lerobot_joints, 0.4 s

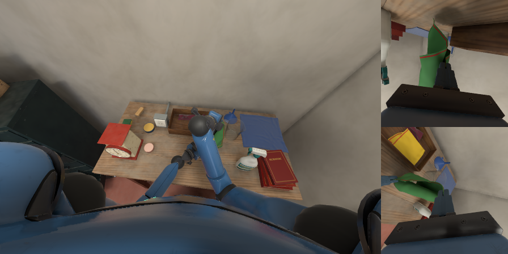R joints -39 14 127 -52 -112 126, 493 -90 367, 62 -44 -65, 58 -31 76, 2. L joints -25 -13 95 73 -19 -77, 478 -44 137, 71 -67 -22, 69 73 1, 2. Torso joints 825. Base. Camera 101 8 879, 55 7 -83, 12 -99 0
{"right_j1.pos": -39.2, "right_j2.pos": 14.5, "right_j3.pos": 127.1, "right_j4.pos": -52.2, "right_j5.pos": -112.3, "right_j6.pos": 125.9, "right_grip.pos": 2, "left_j1.pos": -24.9, "left_j2.pos": -13.1, "left_j3.pos": 95.2, "left_j4.pos": 72.8, "left_j5.pos": -18.8, "left_j6.pos": -76.9, "left_grip.pos": 2, "t1.pos": 825.0, "forward.pos": 0.0, "left.pos": 0.0, "turn_left.pos": 0.0}

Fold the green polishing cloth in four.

{"right_j1.pos": -37.0, "right_j2.pos": 12.4, "right_j3.pos": 131.4, "right_j4.pos": -43.2, "right_j5.pos": -109.9, "right_j6.pos": 124.9, "right_grip.pos": 1, "left_j1.pos": -15.9, "left_j2.pos": -14.7, "left_j3.pos": 103.3, "left_j4.pos": 53.4, "left_j5.pos": -33.1, "left_j6.pos": -66.1, "left_grip.pos": 0, "t1.pos": 824.9, "forward.pos": 0.0, "left.pos": 0.0, "turn_left.pos": 0.0}
